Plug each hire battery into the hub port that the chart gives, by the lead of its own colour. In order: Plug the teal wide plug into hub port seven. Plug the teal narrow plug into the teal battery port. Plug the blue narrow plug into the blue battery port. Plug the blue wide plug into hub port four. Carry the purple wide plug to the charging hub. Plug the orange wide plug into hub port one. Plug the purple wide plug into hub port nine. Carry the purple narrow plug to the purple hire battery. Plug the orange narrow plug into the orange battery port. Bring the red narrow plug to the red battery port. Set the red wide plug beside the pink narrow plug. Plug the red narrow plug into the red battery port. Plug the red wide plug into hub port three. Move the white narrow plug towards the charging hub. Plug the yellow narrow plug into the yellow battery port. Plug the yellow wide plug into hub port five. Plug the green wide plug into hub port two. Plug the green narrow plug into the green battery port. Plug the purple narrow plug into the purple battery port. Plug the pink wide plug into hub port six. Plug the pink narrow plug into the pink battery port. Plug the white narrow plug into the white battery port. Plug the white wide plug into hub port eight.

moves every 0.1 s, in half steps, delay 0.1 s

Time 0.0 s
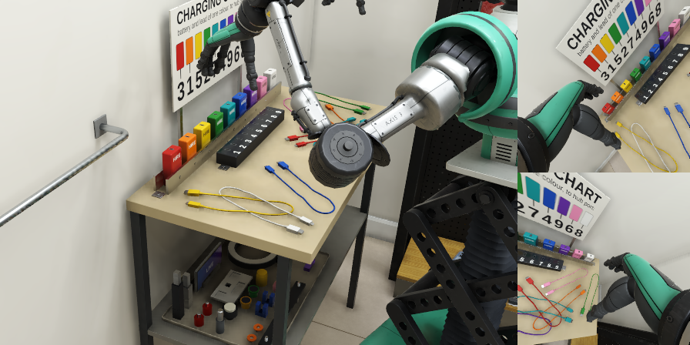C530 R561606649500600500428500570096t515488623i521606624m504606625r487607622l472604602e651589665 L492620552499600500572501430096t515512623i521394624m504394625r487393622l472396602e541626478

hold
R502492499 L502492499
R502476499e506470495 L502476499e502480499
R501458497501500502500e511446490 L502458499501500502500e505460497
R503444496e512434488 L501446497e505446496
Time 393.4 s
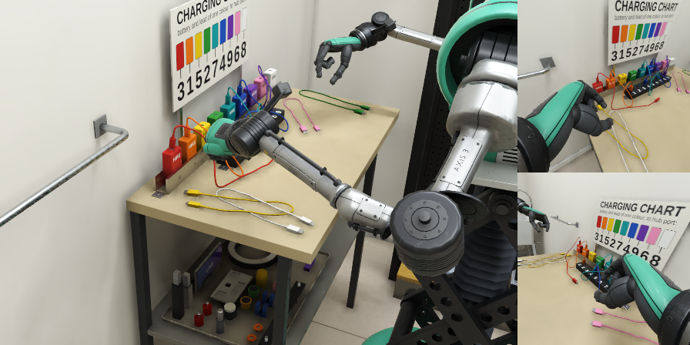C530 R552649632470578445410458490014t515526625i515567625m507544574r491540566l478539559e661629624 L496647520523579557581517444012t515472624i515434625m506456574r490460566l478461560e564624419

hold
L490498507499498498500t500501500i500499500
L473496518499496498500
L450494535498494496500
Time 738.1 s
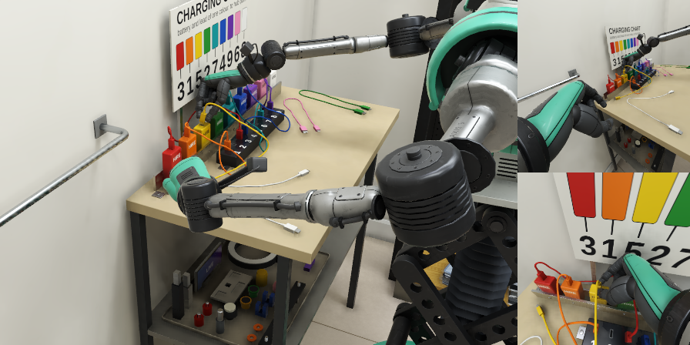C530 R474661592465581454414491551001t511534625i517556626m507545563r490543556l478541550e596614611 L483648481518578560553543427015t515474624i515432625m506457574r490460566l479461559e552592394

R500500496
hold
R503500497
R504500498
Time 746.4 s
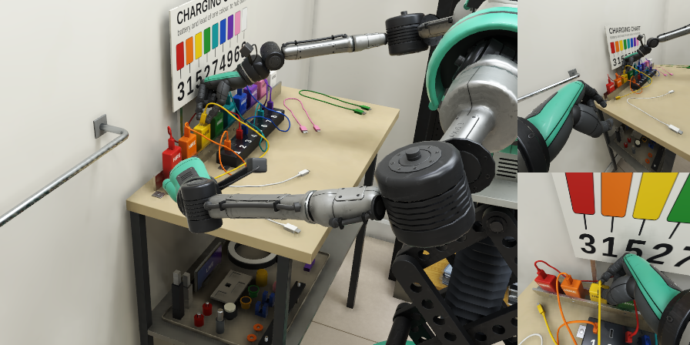C530 R474662592466581452414493550000t509535625i517555626m507545563r490543556l478541550e595613611 L483648481518578560554543427015t515474624i515432625m506457574r490460566l479461559e552592394

R505496507t508515496i501486495
R502502505
R500504504
R498504501t506517495
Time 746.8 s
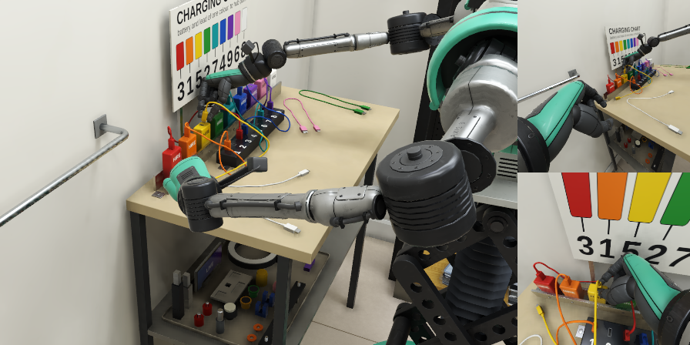C530 R475661593465581453414492551001t509534625i516555626m507545562r490543556l478541550e596612612 L484648481518578560553543427015t515474624i515432625m506457574r490460566l479461559e552592394

R497502499
hold
R499500498
R498500496
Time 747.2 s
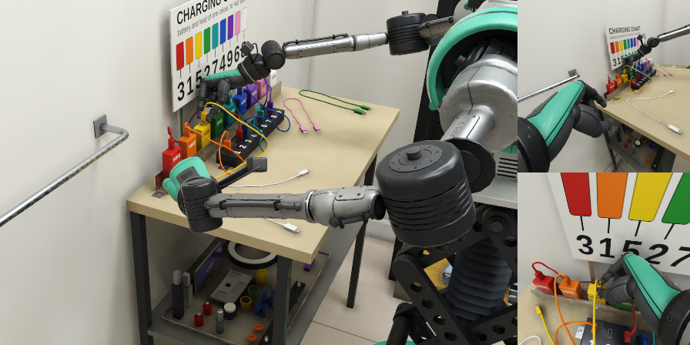C530 R474662593465581453414492551001t510534625i516556626m507545562r490543556l478541550e596612611 L484648481518578560553543427015t515474624i515432625m506457574r490460566l479461559e552592394

R500500496t504517495
R503500497
R506502499
hold
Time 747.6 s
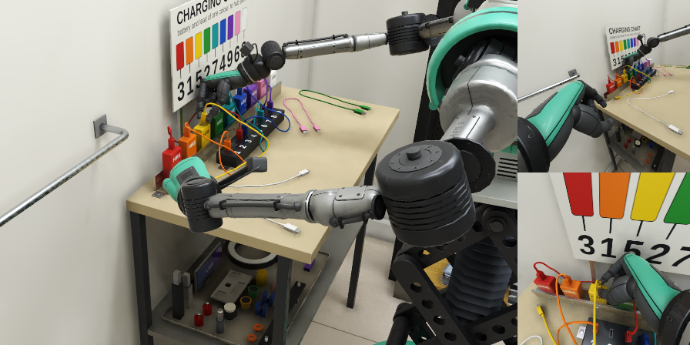C530 R474661592465581453414492551001t509534625i516556626m507545562r490543556l478541550e596613611 L483648481518578560553543427015t515474624i515432625m506457574r490460566l479461559e552592394

R505502502
R502502504t504519494i503482493
R500502504t504518494i503483493
R498500505500498500500t504520493i503481492
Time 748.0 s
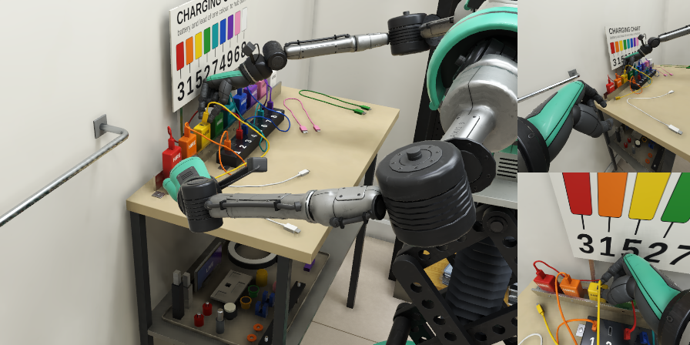C530 R475662593465581453414492551001t509534625i516555626m507545562r490543556l478541550e597613612 L484648481518578560553543427015t515474624i515432625m506457574r490460566l479461559e552592394

R497502503t505523492i504478491
R497504499500498500500t506526490i505477489
R498508495499496498500t510523492i504480491
R499510498499496498500t511526491i505477490
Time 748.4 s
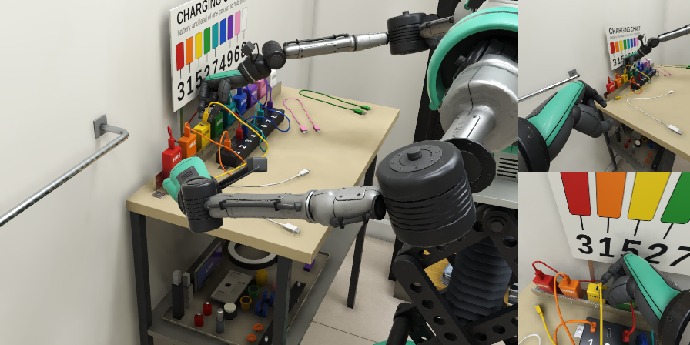C530 R475662593465581452414492550000t507534624i516554626m507545562r490543556l478541550e596613612 L484648481518578560553543427015t515474624i515432625m506457574r490460566l479461559e552592394

R501512502500496500500t512529489i505476488
R501514502500496500500t511531488i505473487
R501516497i505473486
R501516497501498497500
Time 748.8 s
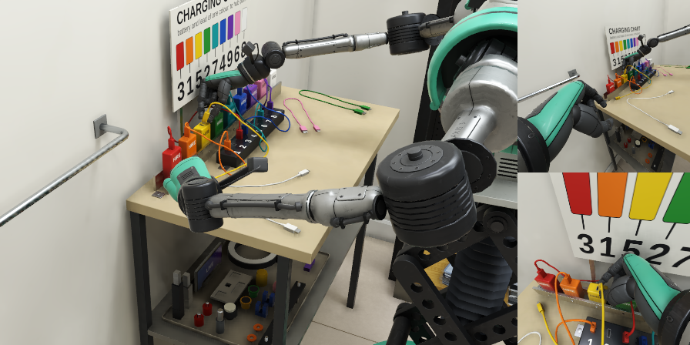C530 R475662593466580451412492547000t506534624i517553626m507545562r490543556l478541550e595612611 L484648481518578560553543427015t515474624i515432625m506457574r490460566l479461559e552592394

hold
hold
hold
R501514497
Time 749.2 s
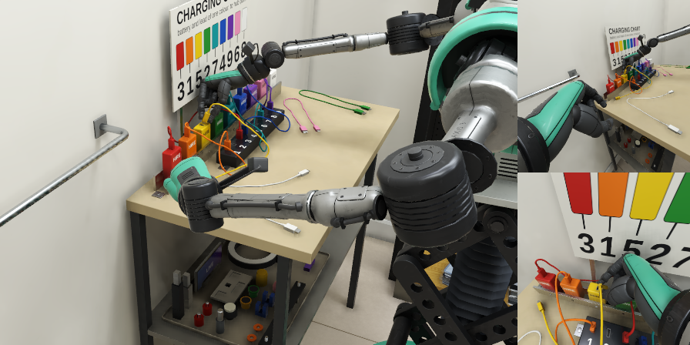C530 R475662593467580451412492547000t506534624i518552625m507545562r490543556l478541550e595612611 L484648481518578560553543427015t515474624i515432625m506457574r490460566l479461559e552592394

hold
hold
hold
R500506500
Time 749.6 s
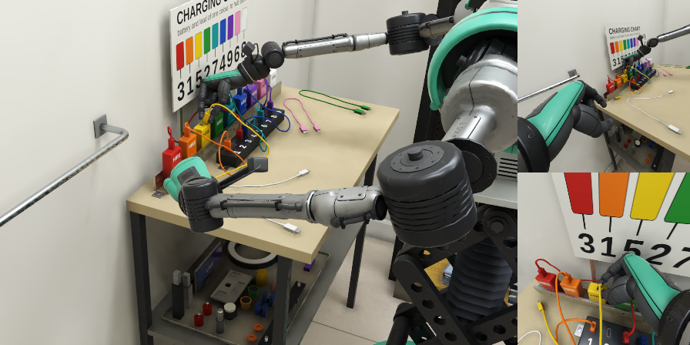C530 R475662593467581451412492546000t506534624i518552625m507545562r490543556l478541550e595612611 L484648481518578560553543427015t515474624i515432625m506457574r490460566l479461559e552592394

R500498500
R500490500499506498500
R500482500500512500500
R500482500t516521493i502483492e503490507
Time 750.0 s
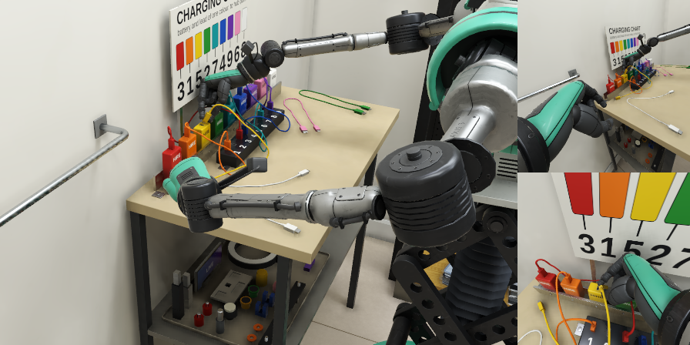C530 R475661593467581451412493548000t501537623i518550625m507545562r490543556l478541550e596612612 L483648481518578560554543427015t515474624i515432625m506457574r490460566l479461559e552592394

Rt518510499i500496498
Rt519500503i499506503
Rt519498504i498509504m500500502r500499501l501500501
Rm500499503r500499502l501500502
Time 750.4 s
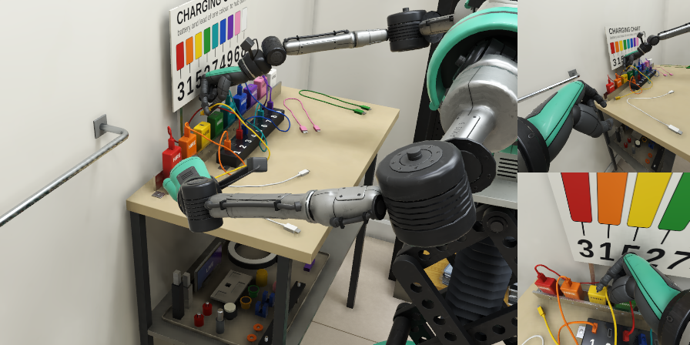C530 R475659593465581453414493551000t496547618i519538619m507545562r490543556l478541550e596611612 L484648481518578560553543427015t515474624i515432625m506457574r490460566l479461559e552592394

Rt520502503i499505503
Rt520504502i499503502
Rt520505502i500502501
R502496499t520506502i500501501m500501499r500500499
